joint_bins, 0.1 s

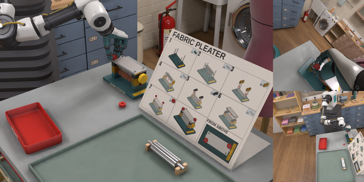R joints 5 45 109 70 -78 -36, 423 -334 114, 0 -1 -100, 62 78 0, 17, tips 16 30 124, 24 62 125, 6 63 125, -10 42 56, -22 42 51. Torso joints 457. Base. Camera 429 -1702 786, 5 85 -52, 100 -6 0

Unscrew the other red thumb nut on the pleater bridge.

147 116 111 131 93 88 6 128 128 128 128 128 128 128 128 128 128 128 128 128 128 128 128 128 128 128
